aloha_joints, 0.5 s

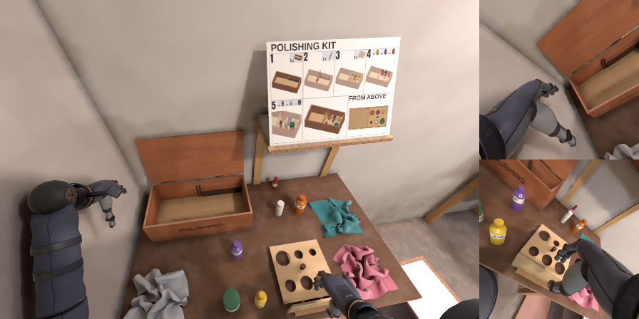R joints -55 13 8 133 11 -41 5, 220 -280 141, 0 0 -100, 100 -1 0, 45, tips 15 16 124, 24 74 125, 6 78 125, -10 40 66, -21 39 60. L joints 15 13 8 113 15 -93 -2, 528 306 303, 0 0 -100, -100 0 0, 96, tips 15 12 123, 21 -106 124, 4 -106 125, -13 -107 122, -28 -104 102. Torso joints 919. Base. Head -10 44. Camera 131 -14 834, 71 -12 -70, -17 -99 0
[0.267, 0.228, 0.148, 1.977, 0.266, -1.621, -0.043, 1.00, 0.015, 0.012, 0.123, 0.021, -0.106, 0.124, 0.004, -0.106, 0.125, -0.013, -0.107, 0.122, -0.028, -0.104, 0.102, -0.968, 0.220, 0.148, 2.313, 0.194, -0.710, 0.088, 0.47, 0.015, 0.016, 0.124, 0.024, 0.074, 0.125, 0.006, 0.078, 0.125, -0.010, 0.040, 0.066, -0.021, 0.039, 0.060, 0.919, 0.000, 0.000, 0.000, -0.166, 0.770]

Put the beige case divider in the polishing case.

[0.267, 0.228, 0.148, 1.977, 0.266, -1.621, -0.043, 1.00, 0.015, 0.012, 0.123, 0.021, -0.106, 0.124, 0.004, -0.106, 0.125, -0.013, -0.107, 0.122, -0.028, -0.104, 0.102, -0.923, 0.205, 0.112, 2.162, 0.177, -0.598, 0.069, 0.26, 0.016, 0.030, 0.122, 0.023, 0.065, 0.124, 0.006, 0.065, 0.124, -0.010, 0.040, 0.065, -0.021, 0.039, 0.059, 0.919, 0.000, 0.000, 0.000, -0.166, 0.770]
